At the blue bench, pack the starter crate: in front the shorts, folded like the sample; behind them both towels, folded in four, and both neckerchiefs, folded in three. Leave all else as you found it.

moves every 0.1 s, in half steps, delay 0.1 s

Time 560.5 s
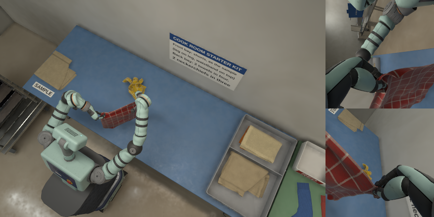C570 R455843391507600503459500591000t513539603i520543606m504536604e448844313 L398844365550582528452500588000t511464604i519460605m503463605e330861401

hold
hold
hold
hold
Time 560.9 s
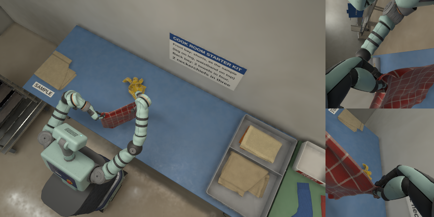C570 R455843391507600503459500591000t513539603i520543606m504536604e448844313 L398844365550582528452500588000t511464604i519460605m503463605e330861401

hold
hold
hold
hold
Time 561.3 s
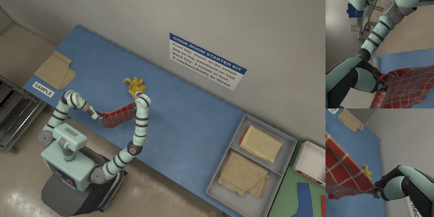C570 R455843391507600503459500591000t513539603i520543606m504536604e448844313 L398844365550582528452500588000t511464604i519460605m503463605e330861401

hold
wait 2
L496500499
R498498498 L496506499
L496512497
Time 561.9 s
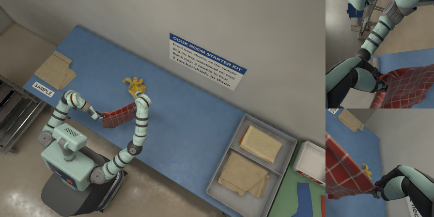C570 R455843391507600503459500591000t513539603i520543606m504536604e448844313 L398844365550582528452500588000t511464604i519460605m503463605e330862401

R500496498 L494514497
L494516497
R498498500 L494516497
R498498500 L494512497
